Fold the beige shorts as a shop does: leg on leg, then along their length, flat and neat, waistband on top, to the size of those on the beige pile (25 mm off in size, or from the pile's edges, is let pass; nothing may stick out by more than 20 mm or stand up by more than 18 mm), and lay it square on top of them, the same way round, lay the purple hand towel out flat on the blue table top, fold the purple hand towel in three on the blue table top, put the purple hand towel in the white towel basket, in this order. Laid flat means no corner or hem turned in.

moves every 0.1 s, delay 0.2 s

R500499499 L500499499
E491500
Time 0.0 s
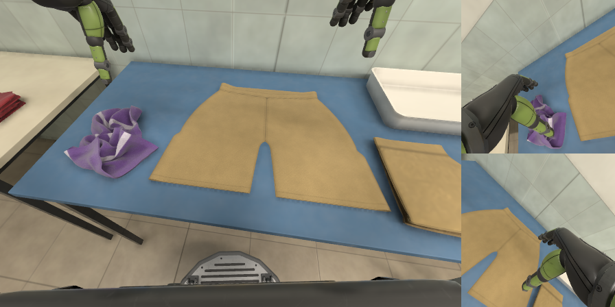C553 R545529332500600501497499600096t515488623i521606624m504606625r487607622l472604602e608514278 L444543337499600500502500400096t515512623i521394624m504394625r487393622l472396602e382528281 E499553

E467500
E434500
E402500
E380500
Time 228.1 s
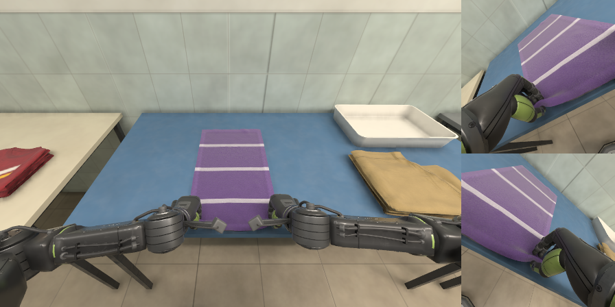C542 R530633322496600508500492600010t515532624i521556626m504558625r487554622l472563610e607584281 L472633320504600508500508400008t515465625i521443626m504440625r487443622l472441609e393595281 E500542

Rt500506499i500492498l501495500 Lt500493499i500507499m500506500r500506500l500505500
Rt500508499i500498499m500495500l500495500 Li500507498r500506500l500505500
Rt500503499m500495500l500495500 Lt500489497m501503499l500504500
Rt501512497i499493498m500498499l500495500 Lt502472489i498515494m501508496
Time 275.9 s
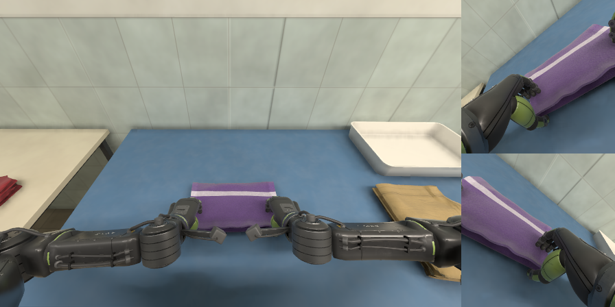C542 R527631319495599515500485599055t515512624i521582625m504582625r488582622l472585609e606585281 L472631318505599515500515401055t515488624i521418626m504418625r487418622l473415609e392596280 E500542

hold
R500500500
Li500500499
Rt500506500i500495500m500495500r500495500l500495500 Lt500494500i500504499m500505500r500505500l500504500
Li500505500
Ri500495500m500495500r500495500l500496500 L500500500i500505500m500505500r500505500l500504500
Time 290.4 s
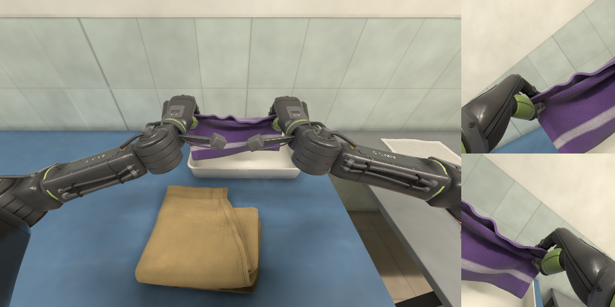C542 R527569362495571570500430571005t515538623i523558628m504559627r487550621l472549609e604565291 L473569363505571571500571429001t517460624i522443628m505445626r487453621l472451610e396574295 E500542

hold
hold
hold
hold
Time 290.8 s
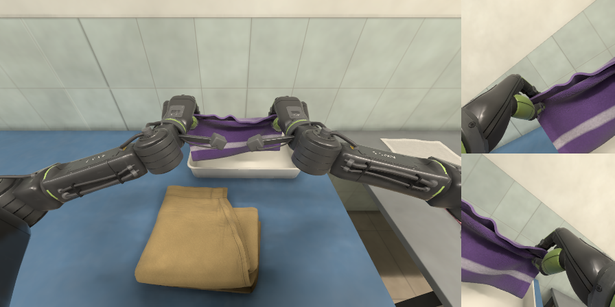C542 R527569362495571570500430571005t515538623i523558628m504559627r487550621l472549609e604565291 L473569363505571571500571429001t517460624i522443628m505445626r487453621l472451610e396574295 E500542

R500499500 L500499500
R501499501 L501499501
R502499502 L502499502
R503499503 L502499503
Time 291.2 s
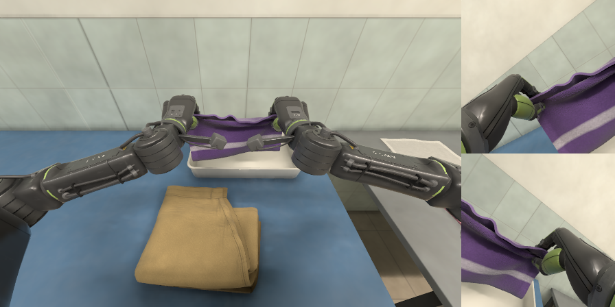C542 R527569363495571570500430571005t515538623i523558628m504559627r487550621l472549609e604566291 L473569363505571571500571429001t517460624i522443628m505445626r487453621l472451610e397574295 E500542

R503499504 L503499504
R503498505 L503499505
R504498506 L503499506
R506499507501500500500 L505499507
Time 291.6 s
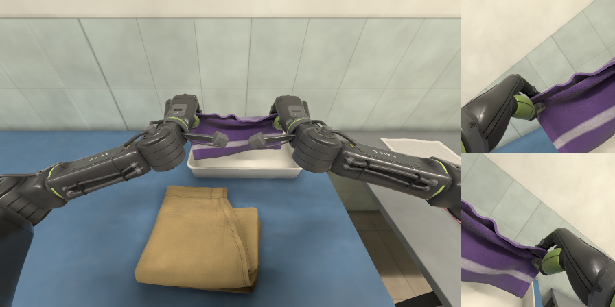C542 R529570365495571570500430571005t515538623i523558628m504559627r487550621l472549609e604565291 L474570365505571571500571429001t517460624i522443628m505445626r487453621l472451610e398574296 E500542

R506499509 L506499508501500500500
R507499510 L506499510
R507500511 L506499512
R507500512501500500500 L507500512
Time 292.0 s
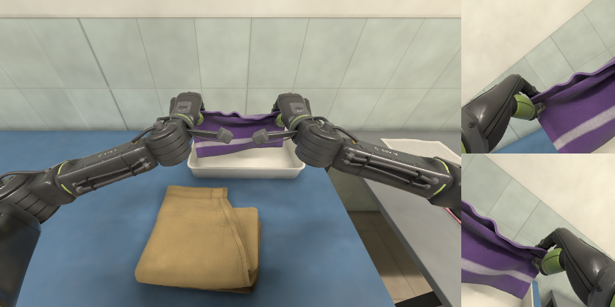C542 R531569369495571571500429571005t515538623i523558628m504559627r487550621l472549609e605566290 L476570369505570571500571430001t517460624i522443628m505445626r487453621l472451610e401574298 E500542

R507500514 L507500514
R507500515 L506500515
R506501516e499498501 L506501516501500500500e509496506
R506501517501500500500 L506501517e508497505
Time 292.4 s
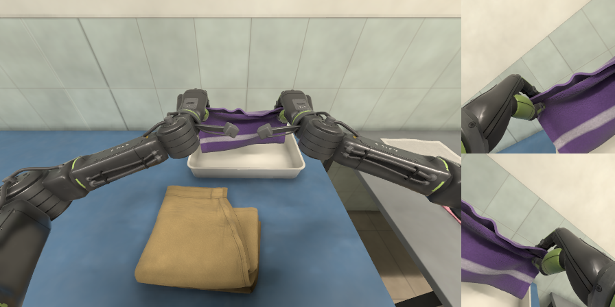C542 R534570375495570571500429570005t515538623i523558628m504559627r487550621l472549609e605566290 L480570375505570571500571430001t517460624i522443628m505445626r487453621l472451610e405575301 E500542

R506501518 L505501518
R505502519501500500500 L504501519501500499500
R503502519t506538479 L502502519
R501501519501500500500 L500502519501500500500
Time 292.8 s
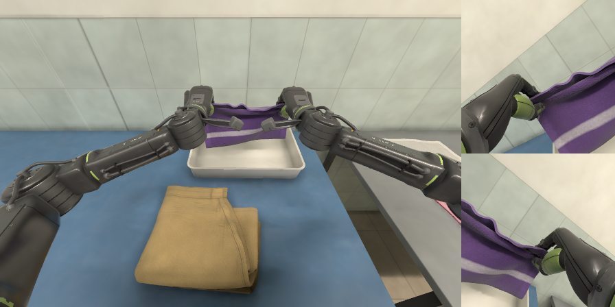C542 R537571383495570571500429570005t515538623i523558628m504559627r487550621l472549609e604566291 L482571384505570571499571430001t517460624i522443628m505445626r487453621l472451610e410574303 E500542

R500502519502500500500 L499503519
R500503520 L499503519502500500500
R499504520 L499504520e509499504
R499505520502500500500e489501508 L499505520e509498504
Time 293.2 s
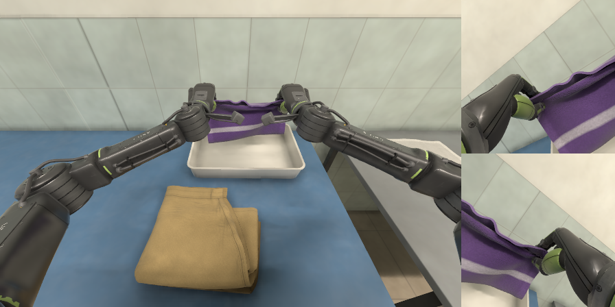C542 R538573392495569572500428569005t515539623i523558628m504559627r487550621l472549609e600567294 L483573393505569572499572431001t517460624i522443628m505445626r487453621l472451610e413575304 E500542

R499506520 L499506520501500500500e510499504
R500506519 L499508519
R500507519501500500500 L499508519502500500500
R500508518502500500500 L499509518
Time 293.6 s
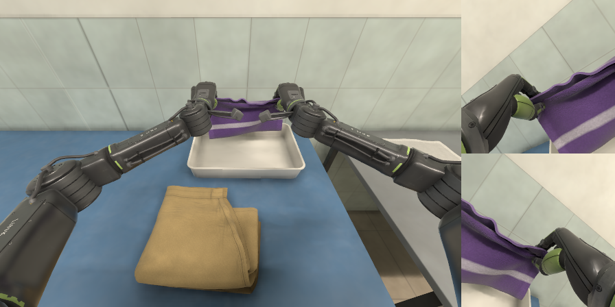C542 R538576402495568573500427568005t515539623i523558628m504559627r487550621l472549609e595568297 L483576402505568573499573432001t518460624i522443628m505445626r487453621l472451610e417574306 E500542

R500509517 L499510516
R499510516 L499510515
R499512515 L499512515
R500515514 L498515515
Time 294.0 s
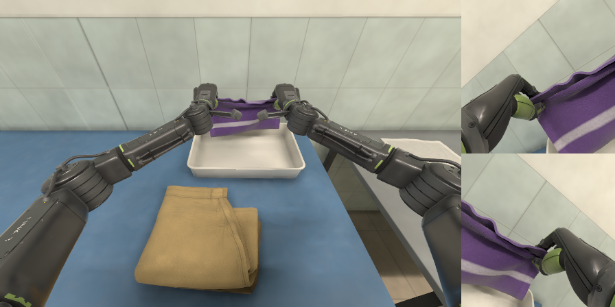C542 R538580410495567574500426567005t515539623i523558628m504559627r487550621l472549609e590571300 L483580410505567574499574433001t518460624i522443628m505445626r487453621l472451610e423575307 E500542

R500517512 L499517512
R500517509 L499518508
R500515502e493506502 L499516501500500500500
R499513495499500500500e499503500 L499513494498500500500
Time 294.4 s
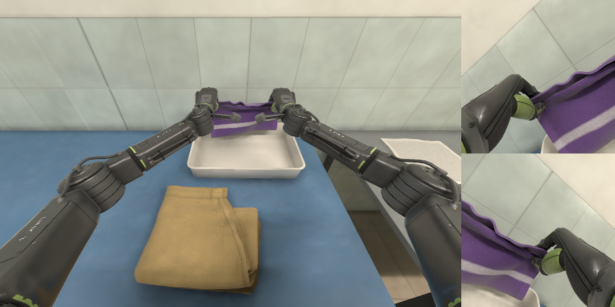C542 R538588417495567574500426567005t515539623i523558628m504559627r487550621l472549609e584575301 L483587417505567574499574433001t518460624i522443628m505445626r487453621l472451610e428578307 E500542

R500511488497500500500 L500512487497500500500e494503498
R500512483496501500500 L499512483497499500500
R500511483496501500500 L499510484496500499500
R500512484496500500500 L499511485495500499500
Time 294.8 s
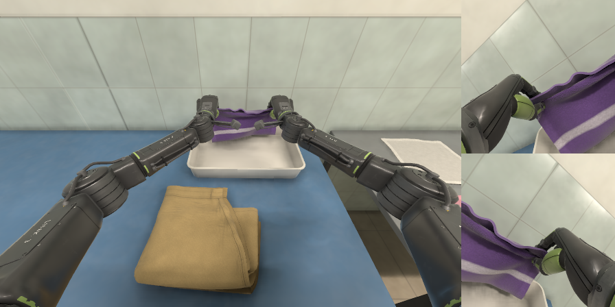C542 R538594414495570572500428570005t515539623i523558628m504559627r487550621l472549609e587576300 L483594414505569572499572430001t518460624i522443628m505445626r487453621l472451610e425580306 E500542

R499510487495500500500 L499510487495500500500
R500510488494500500500 L500510488494500500500
R500509489494500500500 L499509489494500500500
R500509489494500500500 L499509490494500500500
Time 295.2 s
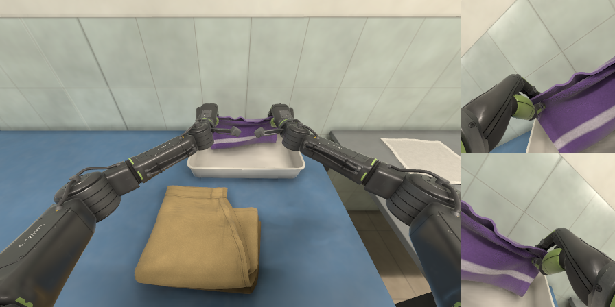C542 R538600408495575566500433575005t515538623i523558628m504559627r487550621l472549609e590577298 L483600408505575566500566425001t517460624i522443627m505445626r487453621l472451610e422582304 E500542

R499508490494500500500 L499509490494500500500
R500509491494500500500 L500509490494500500500
R500509491494500500500 L500509491494500500500
R500508491495500500500t506539478 L500508492494500500500
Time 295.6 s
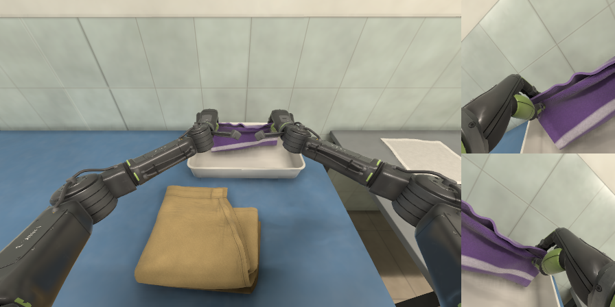C542 R538605404495580559500441581005t515538623i522558628m504559627r487549621l472549609e591576297 L483605404505580559500559419001t517461624i522443627m505445626r487453621l472451610e421583304 E500542

R499507492495500499500 L499508493495500500500
R500508493494500499500 L499507493495500500500
R499507494495500500500 L499507494495500500500
R500506494496500500500 L499506494496500500500
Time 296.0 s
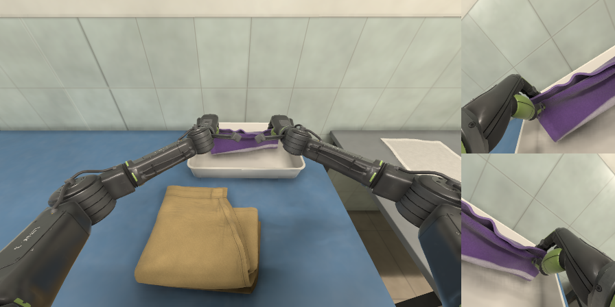C542 R538609400495585552500448585005t515538624i522557628m504558627r487549621l472549609e592576297 L483609401505585552500552415001t517461624i522444627m505446626r487453621l472451610e420583303 E500542

R500506495496500500500 L499506495496500500500e500497501
R500505495496500500500m501484493 L499506495496500500500
R499505495496500500500t506540478 L499505496497499500500
R500504496497500500500e499496502 L499505496497500500500
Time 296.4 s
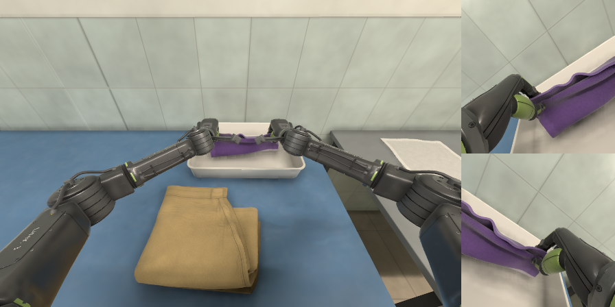C542 R538613398495588547500453588005t515537624i522557627m504558627r487549621l472549609e592575297 L483613398505588546499547411001t517461624i522444627m505446626r487453621l472451610e420583304 E500542

R500503497497500500500 L500503496497500500500
R500503497497500500500i496470486 L499503497497500500500
R499503497 L500502497
R500502497499500500500 L500502497498500500500
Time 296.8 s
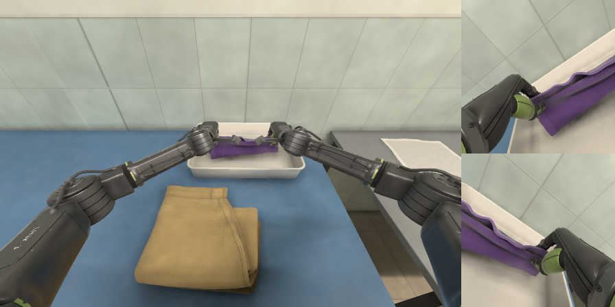C542 R538615397495591542500458591005t515537624i522557627m506558627r487549621l472549609e592574297 L483615397505590542500542409001t517461624i522444627m505446626r487453621l472451610e420583304 E500542

R500501498498500500500
R500501498i496470486 L499500498499500500500
L499501498
R500500498499500500500 L499501499499500499500
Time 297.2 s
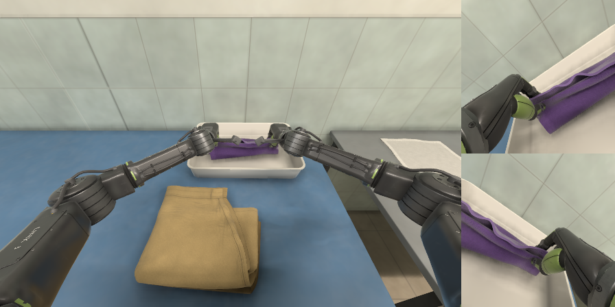C542 R538617396494592540500460592005t515537624i522557627m506558627r487549621l472549609e592574297 L483617396505592540500540408001t517461624i522444627m505446626r487453621l472451610e420583304 E500542

hold
L499498499500500500500
hold
hold
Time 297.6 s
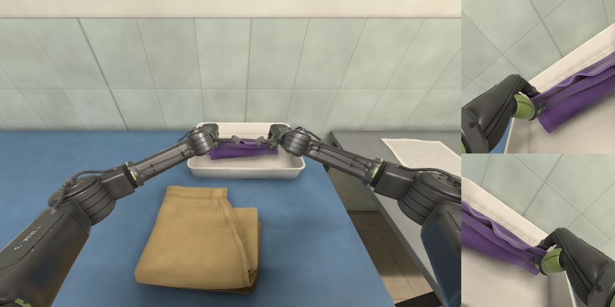C542 R538617396494592539500461592005t515537624i523556627m506557627r487549621l472549609e592574297 L483617396505592539500539408001t517461624i522444627m505446626r487453621l472451610e420583303 E500542

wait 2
R499499499
R499498499 L498499498
R499498499
L499499499
hold
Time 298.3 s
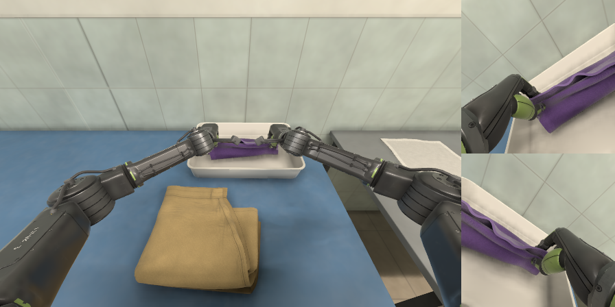C542 R538617396494592539500461592005t515537624i523556627m506557627r487549621l472549609e592574297 L483617396505592539500539408001t517461624i522444627m505446626r487453621l472451610e420583303 E500542

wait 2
R500500497 L499500497499500500500
R499502495498500500500 L499501495498500500500
R500504491495500500500 L499504492496500500500
R500506489494500499500 L499507489494500500500
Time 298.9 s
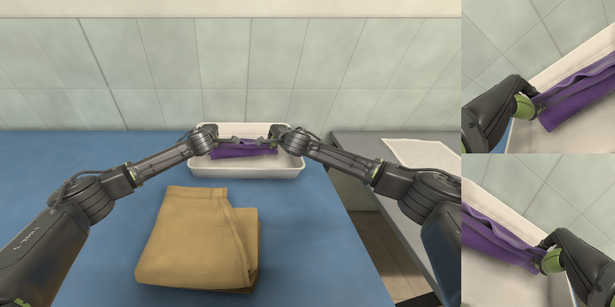C542 R538618395494592538500462593005t515537624i523556627m506557627r487549621l472549609e592574297 L483618395505592538500538407001t517461624i522444627m505446626r487453621l472451610e420583303 E500542

R500508488493500499500 L500509488493500500500
R499509489493500500500 L500509489493500500500
R500509490493500500500 L500509490492500500500
R500510491492500500500 L499509491492500500500
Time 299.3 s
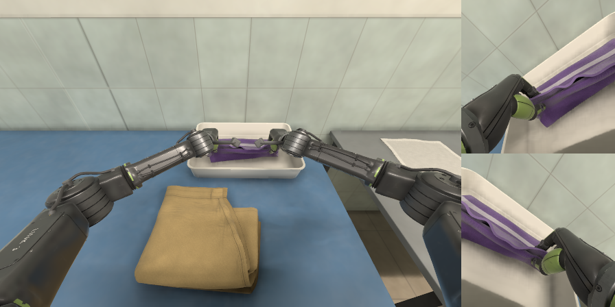C542 R537622390495596529500471596005t515536624i523556627m506557627r487549621l472549609e593574297 L483622390505596529499529404001t517462624i522445627m505446626r487453621l472451610e419584303 E500542

R500509492493500500500 L500508492493500499500
R500508493494500500500t506542477 L499508493494500500500
R500506495495500500500 L499506495496500500500
R500503497497500500500i496471486 L499503497497499500500
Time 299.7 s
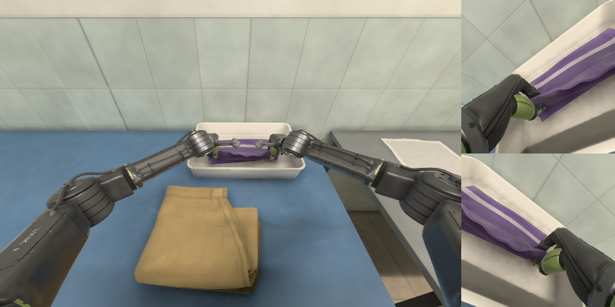C542 R538626387494598519500481598005t515536624i522555627m506557626r487549621l472549609e593574297 L483626387505598518499518402001t517462624i522445627m505447626r487453621l472451610e420584303 E500542

hold
L499499499
R500499499
hold
Rt506542478
R500498499499500500500t504531485i497480491m498492495r500503500l498506501 L499498499499500500500t502470485i497519491m500505496r500494502l498494501
R500496498497500500500t501503498i499504499m498510499r499520502l497520503 L499496498497500500500t499499498i499496499m499487500r499478503l497480502
